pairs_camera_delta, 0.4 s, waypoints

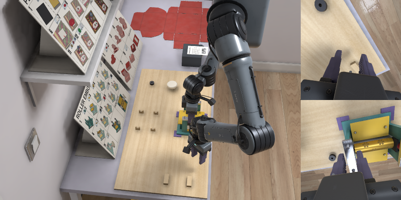R 189 82 1854, 3 70 71, 14 -71 69, 26. L 207 248 1738, 3 71 70, 60 55 -58, 40. Base. Camera 1498, -3 -71 -71

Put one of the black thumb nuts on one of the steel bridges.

R: position x=-2 y=-14 z=-10 grip=+14 | L: position x=+2 y=-17 z=+9 rotation rx=-0.1 ry=-1.8 rz=-1.8 | base forward=+0 left=+0 turn_left=+0.0
